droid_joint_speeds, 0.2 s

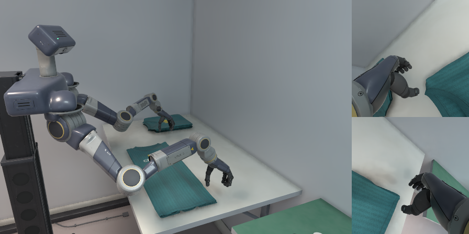R joints 41 59 -55 63 40 -70 10, 646 -325 906, -8 0 -100, 100 -4 -8, 63, tips 15 7 124, 21 86 126, 4 86 125, -12 87 122, -27 87 109. L joints -8 63 60 58 -30 -74 -43, 656 335 906, -8 0 -100, -100 4 8, 63, tips 15 -8 124, 21 -86 125, 4 -86 125, -13 -86 122, -28 -89 109. Torso joints 590. Base. Camera 121 -1114 1524, 37 87 -32, 92 -38 1

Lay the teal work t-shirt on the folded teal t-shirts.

[-0.07, -0.17, -0.09, 0.49, -0.37, -0.22, 0.59, 0.33, 0.000, 0.000, 0.000, 0.000, 0.000, 0.000, 0.000, 0.000, 0.000, 0.000, 0.000, 0.000, -0.002, 0.006, 0.001, -0.03, -0.01, 0.01, 0.07, 0.10, -0.11, -0.20, 0.33, 0.000, 0.000, 0.000, 0.000, 0.000, 0.000, 0.000, 0.000, 0.000, 0.000, -0.006, 0.000, 0.000, 0.000, 0.000, 0.000, 0.000, 0.000, 0.00]
